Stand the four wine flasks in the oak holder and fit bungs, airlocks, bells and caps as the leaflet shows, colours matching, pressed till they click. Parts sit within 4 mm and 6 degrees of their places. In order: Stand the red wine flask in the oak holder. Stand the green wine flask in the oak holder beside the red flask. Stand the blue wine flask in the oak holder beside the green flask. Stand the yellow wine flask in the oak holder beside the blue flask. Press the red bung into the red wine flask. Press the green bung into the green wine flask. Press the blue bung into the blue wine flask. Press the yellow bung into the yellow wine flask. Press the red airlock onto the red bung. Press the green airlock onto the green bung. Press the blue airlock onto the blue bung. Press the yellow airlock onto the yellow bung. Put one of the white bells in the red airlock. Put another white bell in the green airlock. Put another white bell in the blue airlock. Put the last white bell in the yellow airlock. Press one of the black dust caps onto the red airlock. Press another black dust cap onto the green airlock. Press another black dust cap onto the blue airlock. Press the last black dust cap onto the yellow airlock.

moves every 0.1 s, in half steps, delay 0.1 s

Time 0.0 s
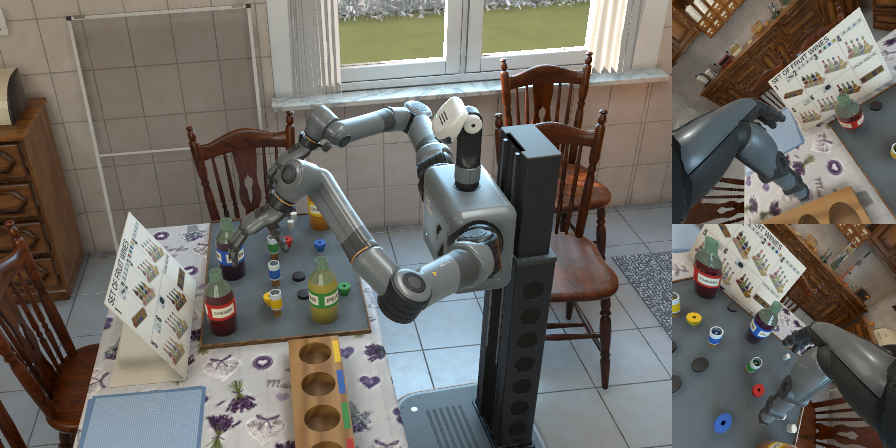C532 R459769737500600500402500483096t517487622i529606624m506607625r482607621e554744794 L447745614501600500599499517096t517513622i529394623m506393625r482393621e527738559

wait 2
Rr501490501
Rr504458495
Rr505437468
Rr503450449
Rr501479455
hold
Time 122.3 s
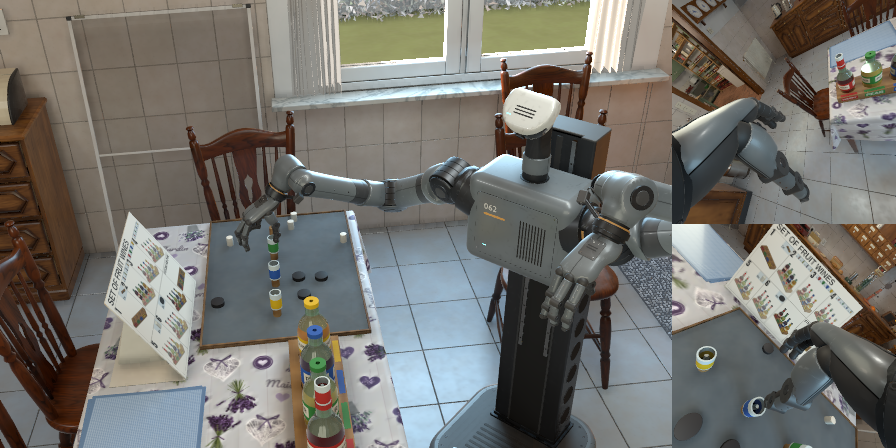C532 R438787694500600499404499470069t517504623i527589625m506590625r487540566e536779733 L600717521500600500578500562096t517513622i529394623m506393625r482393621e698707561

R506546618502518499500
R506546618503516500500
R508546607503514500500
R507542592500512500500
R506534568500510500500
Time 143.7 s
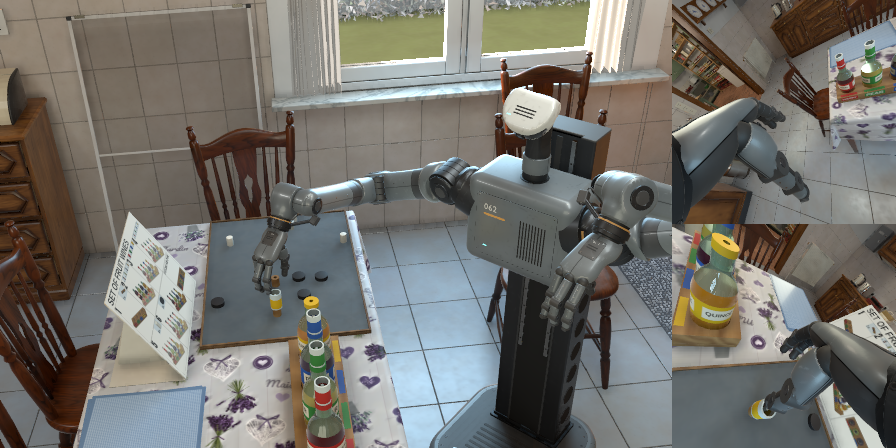C532 R449794653500600499446499416069t516504623i527589625m506590624r487540566e526771731 L600717521500600500578500562096t517513622i529394623m506393625r482393621e698707561

R489552546503506500500
R493536528502504499500
R498520514
R500508503
R500502500
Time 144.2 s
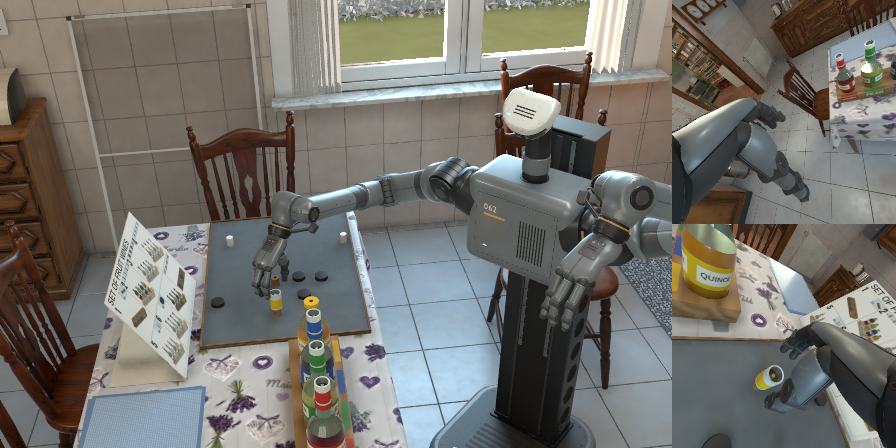C532 R447803661500600500443500418069t516504623i527589625m506590624r487540566e530773733 L600717521500600500578500562096t517513622i529394623m506393625r482393621e698707561

hold
hold
R499514498t501507500i499494500m500494500
R500526497t501512500i499488500m500489500
R500532497t500513500i499487500m500488500
R500530500t500511500i499488500m500488500
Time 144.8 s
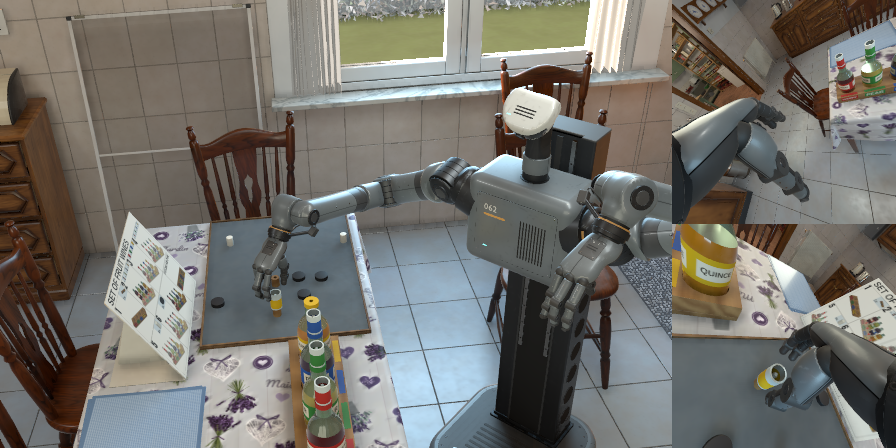C532 R447807660500600500443500418053t517512623i527581625m506582624r487540566e531775733 L600717521500600500578500562096t517513622i529394623m506393625r482393621e698707561

R500520500t500510500i499488500m500488500
R500514500t500509500i499488500m500488500
Rt500509500i500495500m500490500
Rt500509500i500498500m500495500
Rt501504499i500496499m500498499
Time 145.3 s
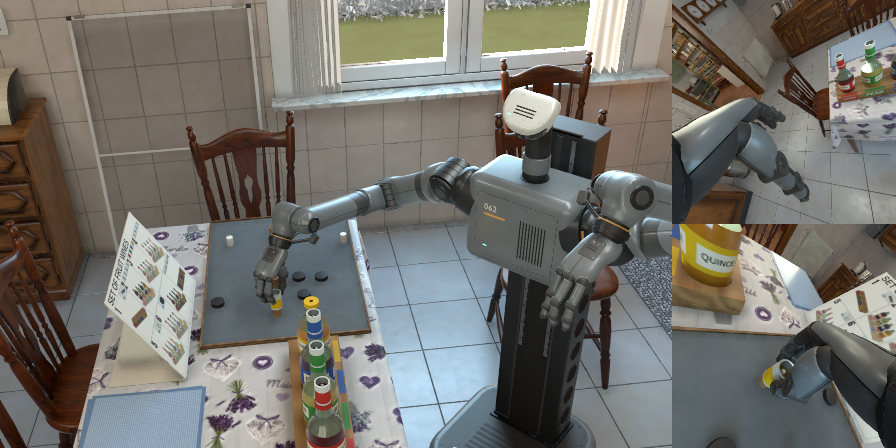C532 R447811660500600500443500418026t517524624i525567625m506565625r487540566e531776733 L600717521500600500578500562096t517513622i529394623m506393625r482393621e698707561

Rt502516495i499489497m500492496r500500498
Rt502522493i499486496m500488495r500500497
Rt502522493m500490496r500500497
R500496500t502525492i499485495m500487495r500500497
R500480500r500500497
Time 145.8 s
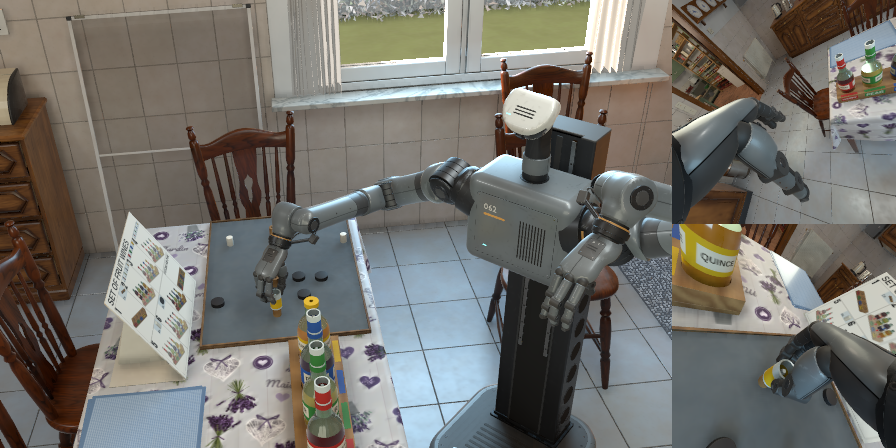C532 R447811660500600500443500418023t517526623i525565625m506565624r487540563e531775733 L600717521500600500578500562096t517513622i529394623m506393625r482393621e698707561

R502460499t503524492m500488495r500500497
R502446493501498502500t503524493i499486496r500500497
R505434484501494502500
R512416469500488500500t503523493m500489496r500501498
R516402455499484498500t503522493i499487496r500501498
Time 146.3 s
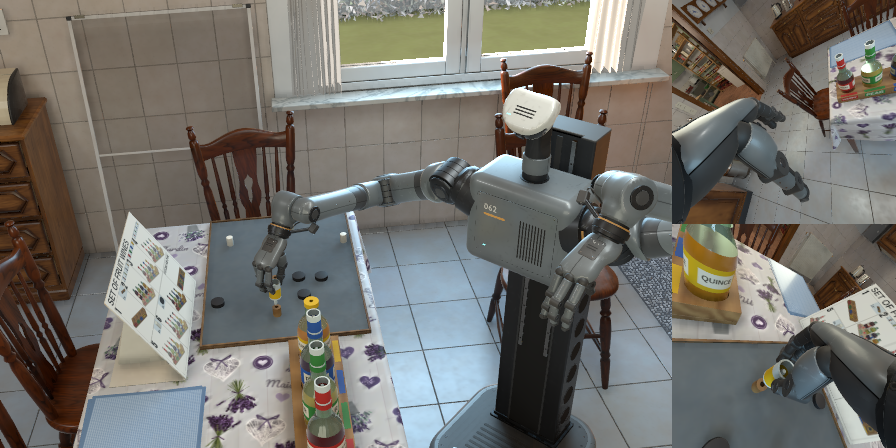C532 R448798658500600500445500416023t516525623i525565625m506564624r487540559e527771732 L600717521500600500578500562096t517513622i529394623m506393625r482393621e698707561

R521396444500480500500t503521494m500490496
R526398438500478500500t503522493r500501499
R531404432500476500500t503521494
R535410426499476498500
R541420419499476498500t503522493m500489496r500501499
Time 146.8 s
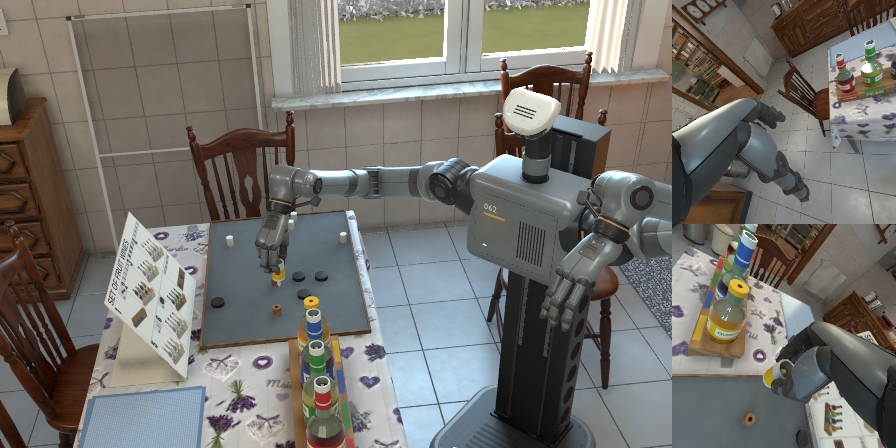C532 R455771641499600500463500407023t516525623i525565625m506564624r487542557e513759725 L600717521500600500578500562096t517513622i529394623m506393625r482393621e698707561

R549434413500476500500t503525492i499486496m500488495
R557450409498478501500t504526491i499485495
R560464407497480500500t504527491m500487495
R556482415499482498500
R547494430497486500500
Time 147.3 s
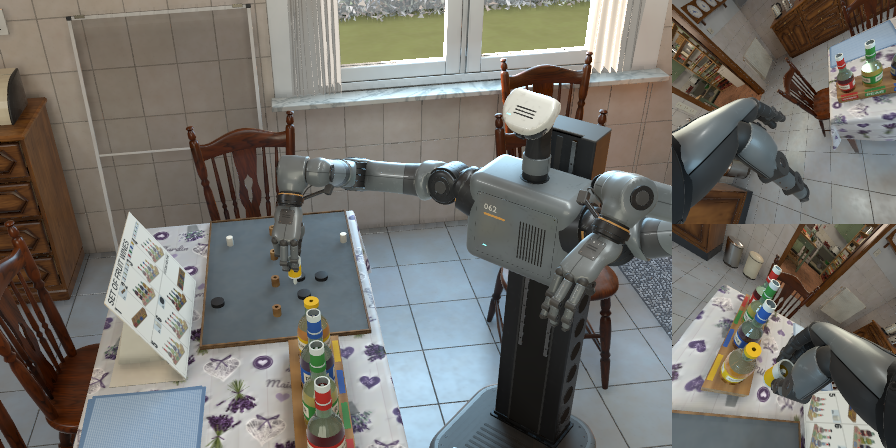C532 R469756618499600501483501401022t517526623i525565625m506564624r486543556e503748713 L600717521500600500578500562096t517513622i529394623m506393625r482393621e698707561

R534506449497492500500e488494477
R523512468497496500500t503525492m500488495
R512510486497498500500
R505506496
hold
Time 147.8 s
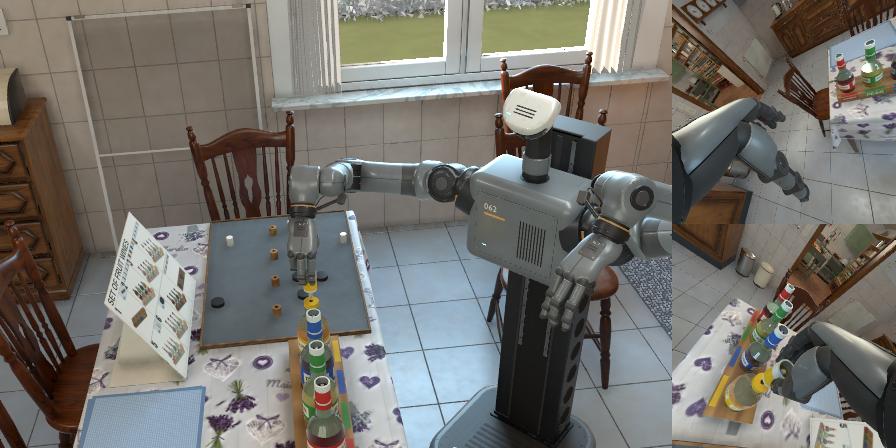C532 R476758608500600500489500401022t517525623i525565625m506564625r486543556e501747710 L600717521500600500578500562096t517513622i529394623m506393625r482393621e698707561

hold
R499506498499500498500t504532488i499482494m500485493
R500514497500500497500t504534486i498481493m500484492
R500518497500500497500
R499520498m500483492
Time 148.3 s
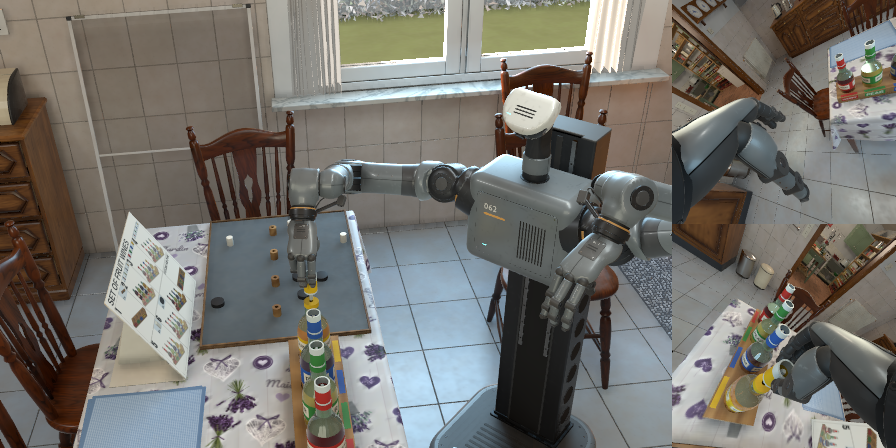C532 R476760607501600500489500401022t516526623i525565625m506564624r486543556e501748710 L600717521500600500578500562096t517513622i529394623m506393625r482393621e698707561

R500530500
R501536502
R501534502
R500526500
R502526499
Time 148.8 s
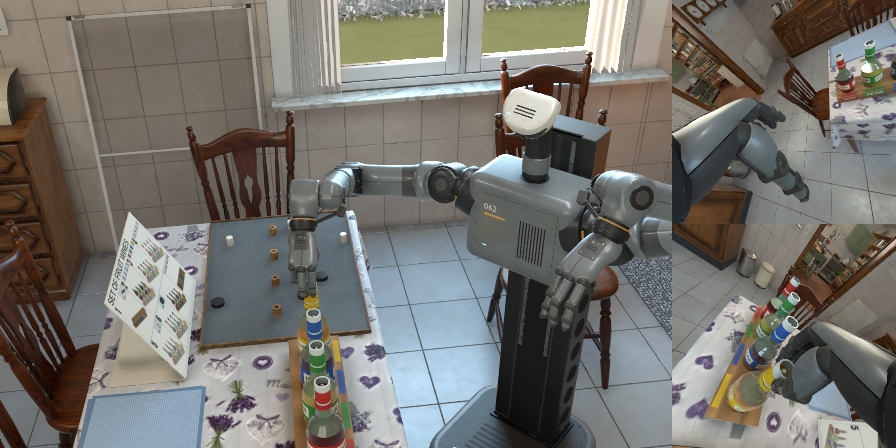C532 R476766607501600499489499401022t516526623i525564625m506564624r486543556e502751711 L600716521500600500578500562096t517513622i529394623m506393625r482393621e698706561

R500528500
R500528500
hold
R500518500
R500510500
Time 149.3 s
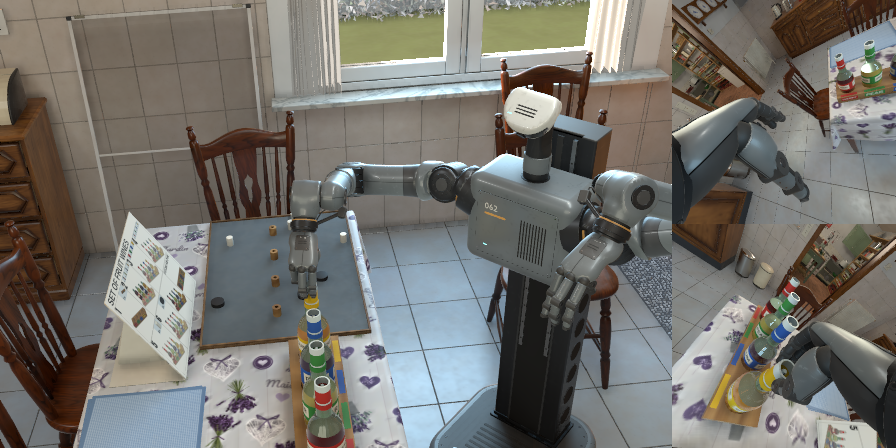C532 R476767607500600498489498401022t516525623i525564624m506564624r486543556e503751712 L601717521500600500578500562096t517513622i529394623m506393625r482393621e698706562

R500508500
hold
hold
R500504500t503527492i499486496m500487495
R499500498500500500500t501509498i500495499m500496499
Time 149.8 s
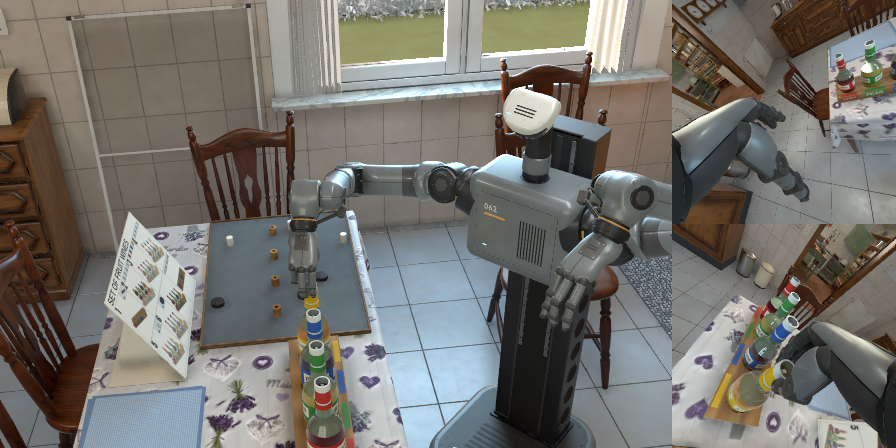C532 R476766607501600499489499401022t516525623i525564624m506564624r486543556e502751711 L601717521500600500578500562096t517513622i529394623m506393625r482393621e698707561

R499500498t500499500i500501500m500501500
R500500500t500499500
R500498500t500499500i500502500m500502500
R500492500t500499500i500502500m500502500
R500472500t500496500i501506500m500507500r500499502
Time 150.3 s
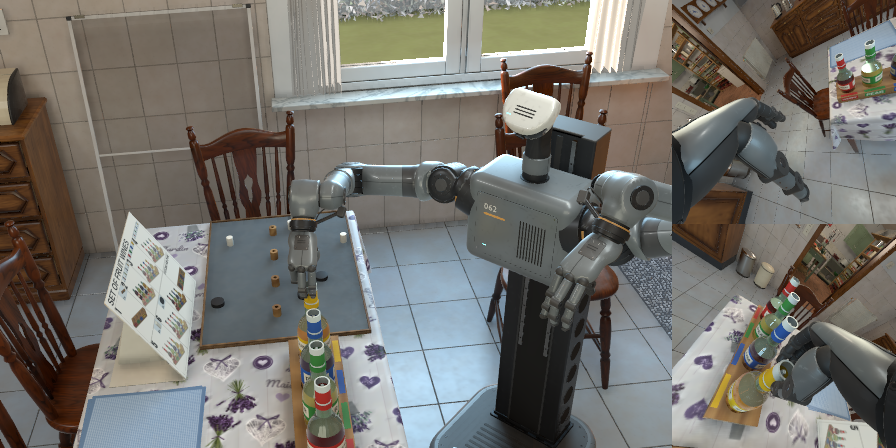C532 R476766607501600499489499401028t516522623i525566625m506566625r486543556e502751711 L600717521500600500578500562096t517513622i529394623m506393625r482393621e698707561

R500452503t501490500i501511500m500512500r500499505
R500450513t501489500i501513500m500514500r500498507
R499458528500502500500t501493500r500498506
R495472559500506500500r500499505
R490486590502510499500i500502500
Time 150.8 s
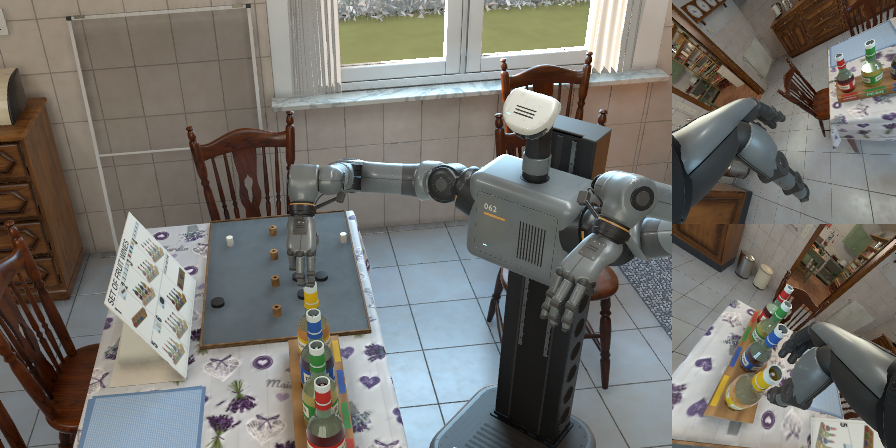C532 R475755612500600499488499401053t517511623i527580625m506581625r487540564e503747714 L600717521500600500578500562096t517513622i529394623m506393625r482393621e698707561

R484498612502512499500r500500502
R480506623502512499500
R479514621502514499500r500500501
R479522618503518500500
R481530617503520500500
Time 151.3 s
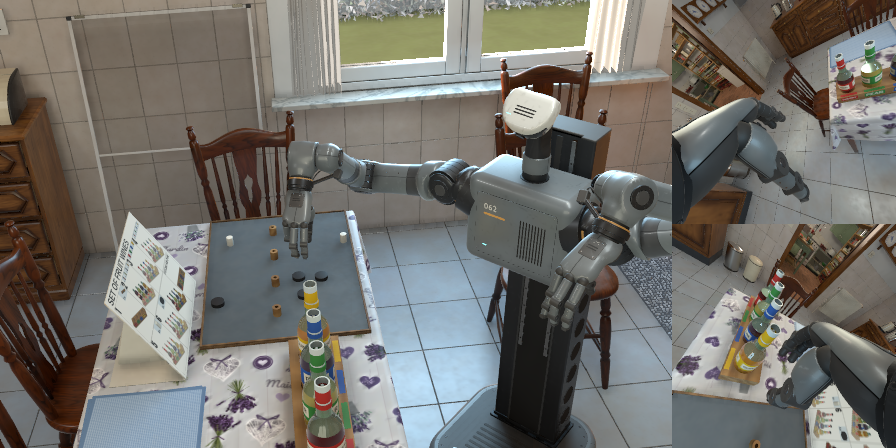C532 R471756642500600498476498403054t517511623i527582625m506582625r487540566e517762728 L600717521500600500578500562096t517513622i529394623m506393625r482393621e698707561

R485534619503520500500
R489540621502522499500
R493544618503522498500
R498548614504524499500
R505552614503526500500
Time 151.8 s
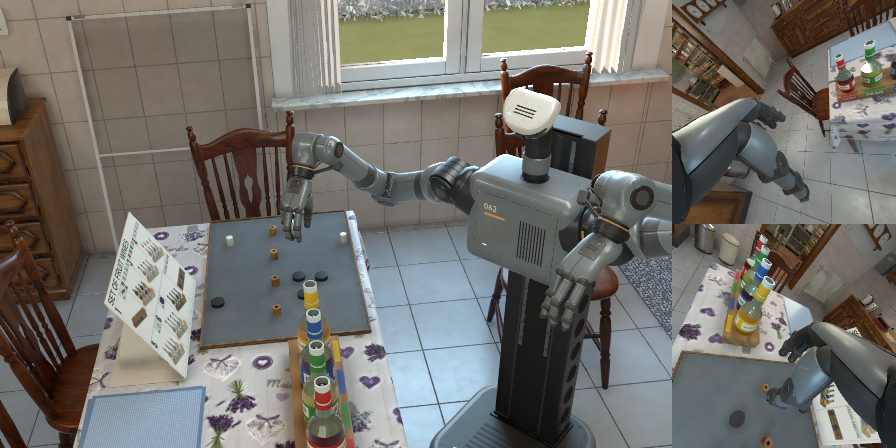C532 R468766674500600498457499410054t517511623i527582625m506582625r487540567e536776736 L600717521500600500578500562096t517513622i529394623m506393625r482393621e698707561

R513556610502528499500
R517560610502530499500
R522560606502530499500
R528562607502532499500
R531562604503532500500
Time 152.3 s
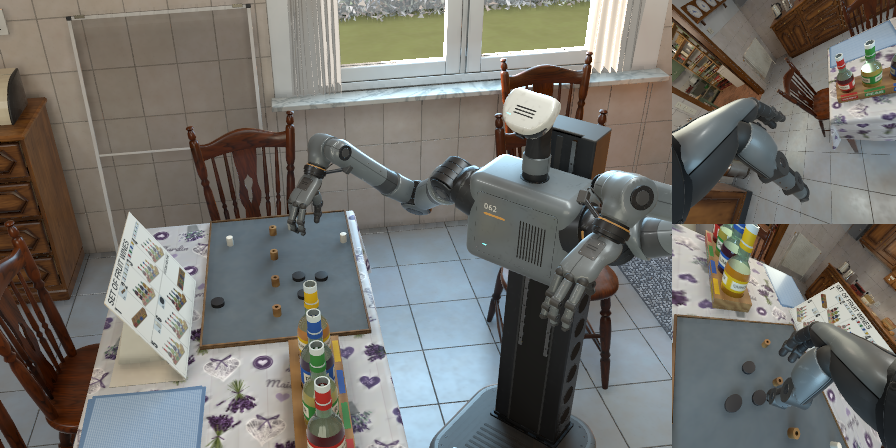C532 R472780700500600498436499423054t517511623i527582625m506582625r487540567e555784738 L600717521500600500578500562096t517513622i529394623m506393625r482393621e698707561

R535562599503530500500
R539564598502530499500
R543566598502532499500
R544564595502530499500
R546566591502528499500
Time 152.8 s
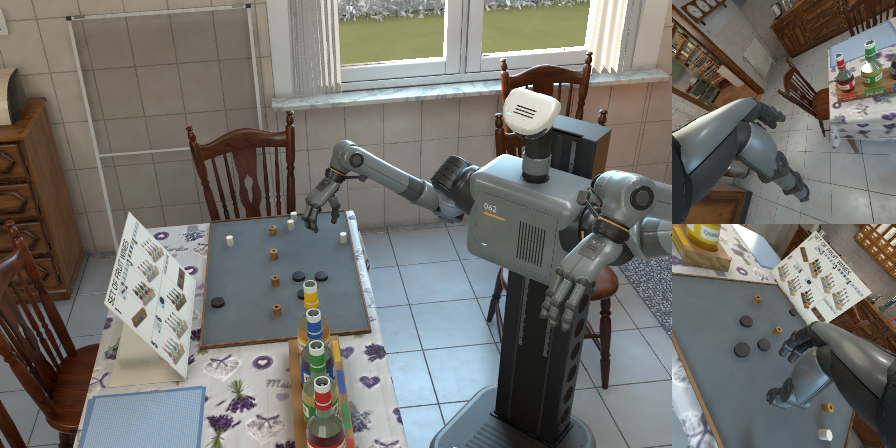C532 R483799731500600499415499448054t517511623i527582625m506582625r487540567e582791732 L600717521500600500578500562096t517513622i529394623m506393625r482393621e698707561

R544562582502526499500
R540556570502520499500
R531546552502514499500
R518534531503510500500
R508520514
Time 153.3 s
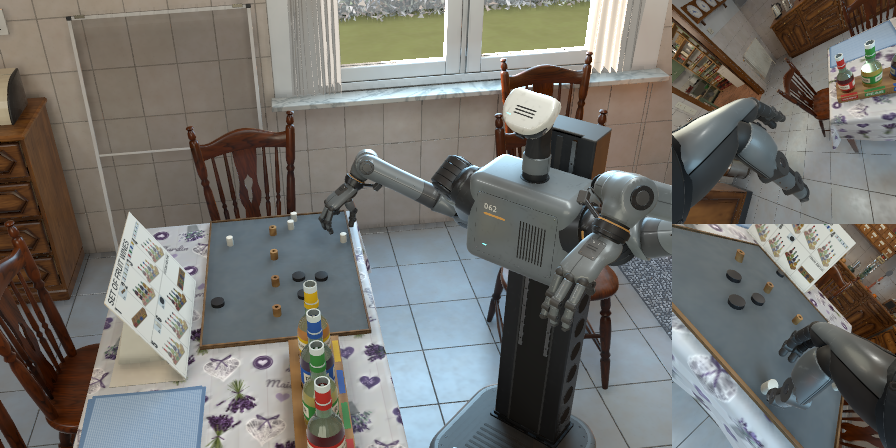C532 R493813749500600500406500465054t517511623i527582625m506582625r487540567e592792726 L600717521500600500578500562096t517513622i529394623m506393625r482393621e698707561

R502508503
hold
hold
hold
R500514500497500500500t500504500i500497500m500497500
R500526500t500509500i499492500m500492500
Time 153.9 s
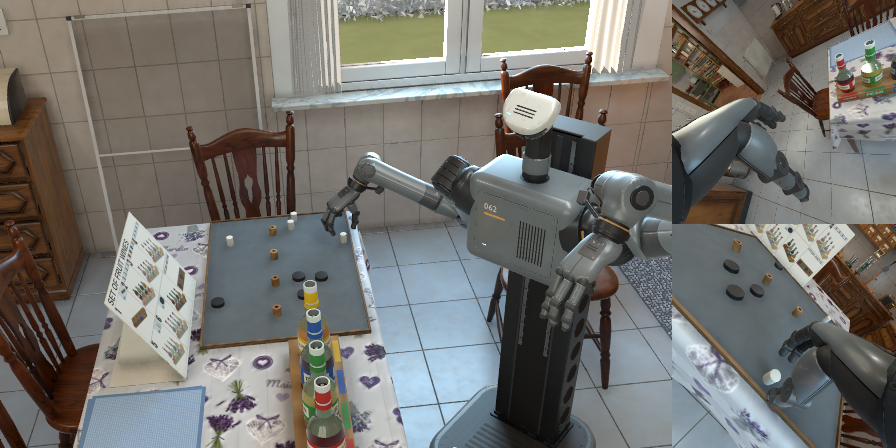C532 R493815750500600500406500466054t517511623i527582625m506582625r487540567e593792726 L600717521500600500578500562096t517513622i529394623m506393625r482393621e698707561

R500528500t500512500i499488500m500488500
R500520500t500511500i499488500m500488500
R500512500t500510500i499487500m500488500
Rt500509500i499489500m500488500
Rt500509500i499494500m500495500
